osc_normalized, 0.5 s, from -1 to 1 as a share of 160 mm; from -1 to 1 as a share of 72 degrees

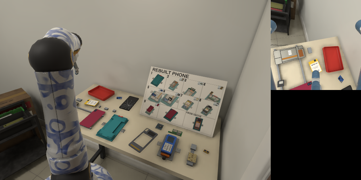R 547 340 1143, 52 62 -59, 71 -70 -10, 142, tips 0 -79 147, 69 39 147, -69 39 147. Base. Camera -183 -260 1479, 83 24 -51, 29 -96 2

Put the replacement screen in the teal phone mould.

[-0.065, 0.148, -0.643, 0.070, 0.254, -0.172, -0.47, 0.000, 0.075, 0.002, -0.093, -0.055, 0.002, 0.093, -0.055, 0.002, 0.000, 0.000, 0.000]
